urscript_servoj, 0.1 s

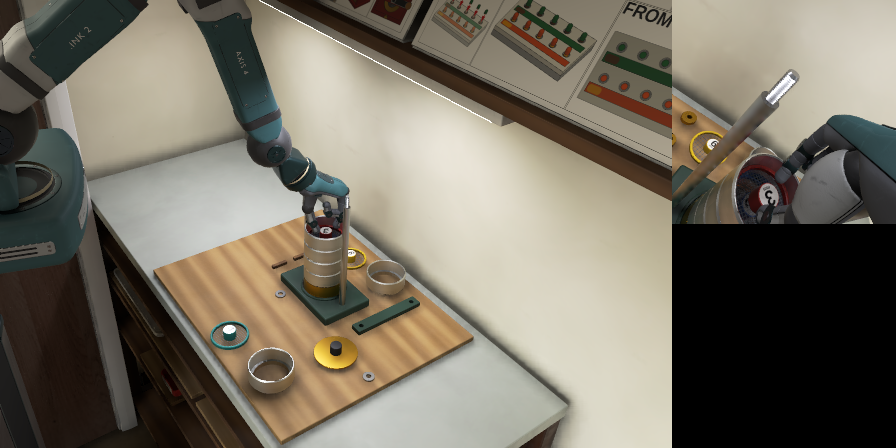R joints -6 43 120 -21 0, 573 70 187, 2 0 -100, 99 11 2, 15, tips 15 26 124, 16 68 125, 6 44 66. Torso joints 876. Base. Camera 242 -935 928, 27 77 -57, 95 -31 3
servoj([-0.1060, 0.7542, 2.0895, -0.3667, -0.0032])
rq_move(215)
set_thumb([0.015, 0.026, 0.124])
set_index([0.016, 0.068, 0.125])
set_middle([0.006, 0.044, 0.066])
set_torso([0.876])
set_base([0.000, 0.000, 0.0000])

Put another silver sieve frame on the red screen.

servoj([-0.1056, 0.7252, 2.0940, -0.3408, -0.0035])
rq_move(212)
set_thumb([0.015, 0.025, 0.124])
set_index([0.015, 0.069, 0.125])
set_middle([0.006, 0.044, 0.072])
set_base([0.000, 0.000, 0.0004])
